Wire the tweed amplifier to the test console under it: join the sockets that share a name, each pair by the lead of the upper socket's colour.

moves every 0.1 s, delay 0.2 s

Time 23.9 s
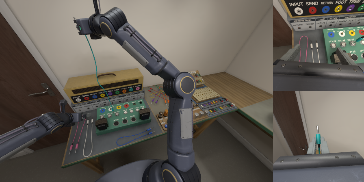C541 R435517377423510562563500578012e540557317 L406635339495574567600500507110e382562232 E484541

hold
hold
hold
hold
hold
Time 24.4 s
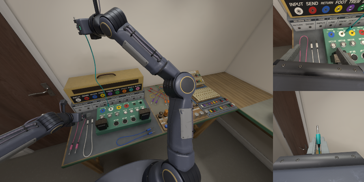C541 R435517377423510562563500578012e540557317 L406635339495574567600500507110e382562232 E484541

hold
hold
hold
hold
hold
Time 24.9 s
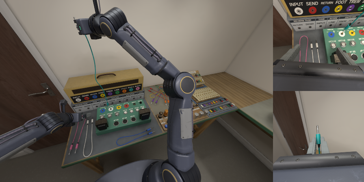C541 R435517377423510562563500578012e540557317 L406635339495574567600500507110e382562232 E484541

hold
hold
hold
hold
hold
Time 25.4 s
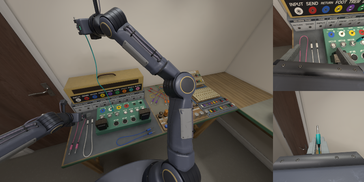C541 R435517377423510562563500578012e540557317 L406635339495574567600500507110e382562232 E484541

hold
hold
hold
hold
hold
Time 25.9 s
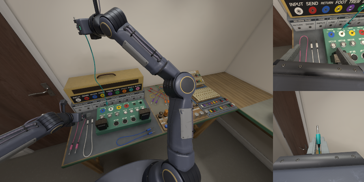C541 R435517377423510562563500578012e540557317 L406635339495574567600500507110e382562232 E484541

hold
hold
hold
hold
hold
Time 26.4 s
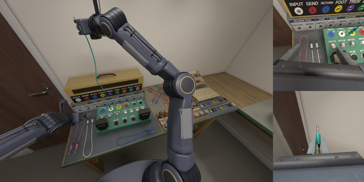C541 R435517377423510562563500578012e540557317 L406635339495574567600500507110e382562232 E484541

hold
hold
hold
hold
hold
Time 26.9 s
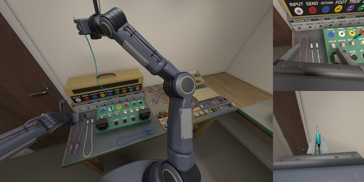C541 R435517377423510562563500578012e540557317 L406635339495574567600500507110e382562232 E484541

hold
hold
hold
hold
hold
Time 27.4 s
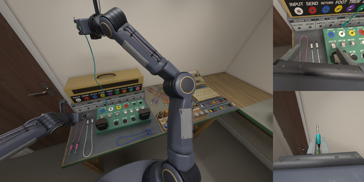C541 R435517377423510562563500578012e540557317 L406635339495574567600500507110e382562232 E484541

hold
hold
hold
hold
hold
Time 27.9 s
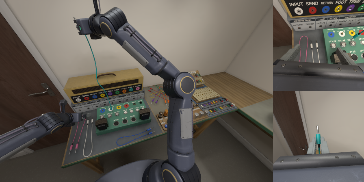C541 R435517377423510562563500578012e540557317 L406635339495574567600500507110e382562232 E484541

hold
hold
hold
hold
hold
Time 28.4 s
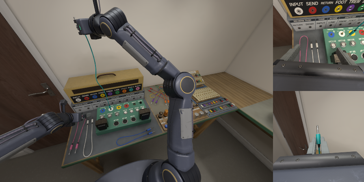C541 R435517377423510562563500578012e540557317 L406635339495574567600500507110e382562232 E484541

hold
hold
hold
hold
hold
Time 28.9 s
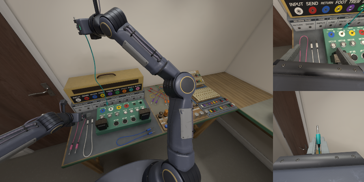C541 R435517377423510562563500578012e540557317 L406635339495574567600500507110e382562232 E484541

hold
hold
hold
hold
hold
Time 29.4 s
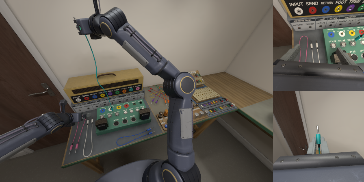C541 R435517377423510562563500578012e540557317 L406635339495574567600500507110e382562232 E484541

hold
hold
hold
hold
hold
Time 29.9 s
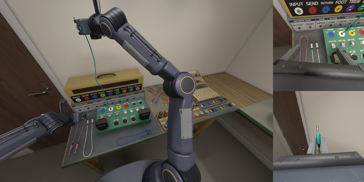C541 R435517377423510562563500578012e540557317 L406635339495574567600500507110e382562232 E484541

hold
hold
hold
hold
hold
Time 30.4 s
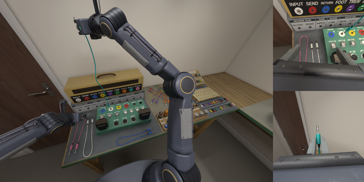C541 R435517377423510562563500578012e540557317 L406635339495574567600500507110e382562232 E484541

hold
hold
hold
hold
hold
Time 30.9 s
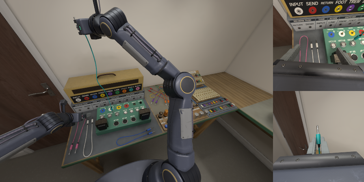C541 R435517377423510562563500578012e540557317 L406635339495574567600500507110e382562232 E484541

hold
hold
hold
hold
R496502499500501500500
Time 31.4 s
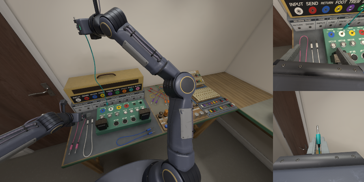C541 R435517377423510562563500578012e540557317 L406635339495574567600500507110e382562232 E484541

R491505499
R489507499500501500500
R489508499500501500500
R490507499500501500500
R490507499500501500500
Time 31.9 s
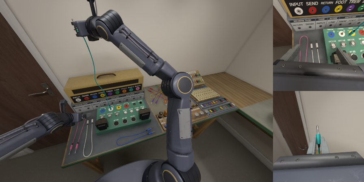C541 R432519377423510563564500577012e537557317 L406635339495574567600500507110e382562232 E484541

R490507499500501500500
R490507499
R489507499500501500500
R490508499500502500500
R492511499499502500500
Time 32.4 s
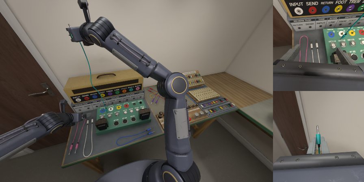C541 R425523377424511565565500576012e533558317 L406635339495574567600500507110e382562232 E484541

R496516498498503498500e497502502
R509523496496505495500e509499500
R524528495494506493500
R532529494493506492500
R534530495491507492500
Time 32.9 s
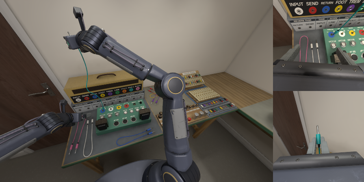C541 R423532377429515569569500572012e532558317 L406635339495574567600500507110e383562232 E484541

R534531494491508492500
R535533493491507492500
R536535493491507493500e525496491
R540537492491508493500e527496489
R541538492492508494500
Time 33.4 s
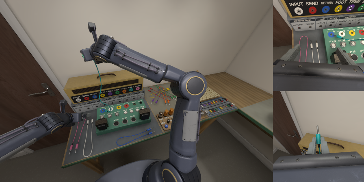C541 R440549374442535573578500562012e546553312 L406635339495574567600500507110e382562232 E484541

R541539491491507494500
R540539492491507494500
R540541494491508495500
R537543496491508495500
R536544498491507495500e514500490
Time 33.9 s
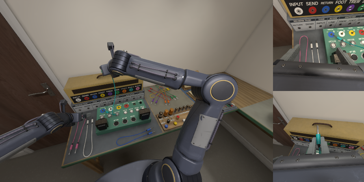C541 R462571370457553573586500550012e561550302 L406635339495574567600500507110e382562232 E484541

R535546500491507496500e513501493
R533547502492507496500e509501496
R530547504492507496500e506503502
R528548506492507497500e505506507
R525547508493506498500e504508512
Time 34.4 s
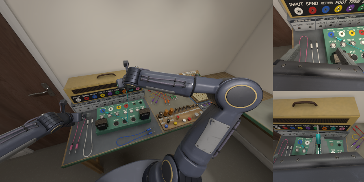C541 R480596369472567568593500538012e568549296 L406634339495574567600500507110e382562232 E484541

R523547512493505497500
R515546520494503498500
R507543528496502499500
R502541532497501499500
R501540533497500499500e494529537
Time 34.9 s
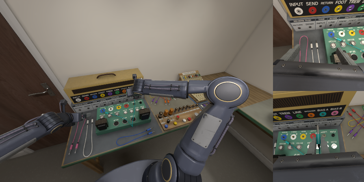C541 R493623376482578560596501528012e570554305 L406634339495574567600500507110e382562232 E484541

R500536534497500499500e493531535
R499529533498500499500e492528529
R496516527
R495505519
R497499509
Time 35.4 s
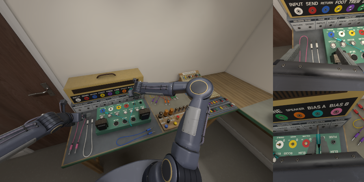C541 R494644394484582555596500527012e566569323 L406634339495574567600500507110e382562232 E484541

hold
hold
hold
R500498503
R499497507
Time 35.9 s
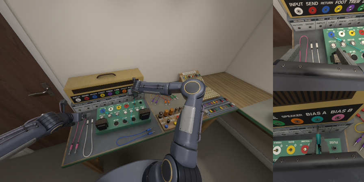C541 R492645399484581556596500527012e564572326 L406634339495574567600500507110e382562232 E484541

R498498509
R498499508
R498499508
R498499508501500500500
R497499509
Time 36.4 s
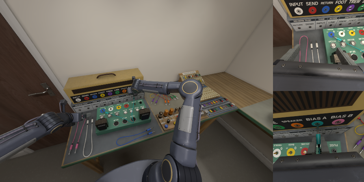C541 R491645403484582556596500527012e563574328 L406634339495574567600500507110e382562232 E484541

R497499512
R496499513
R496499515
R496499516
R495499518
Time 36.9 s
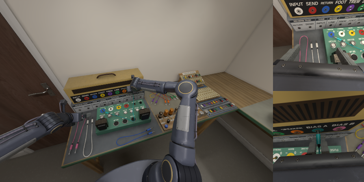C541 R490645409484582556596500527012e560577331 L406634339495574567600500507110e382562232 E484541

R497499513
hold
hold
hold
R499498506 L500500501500500499500
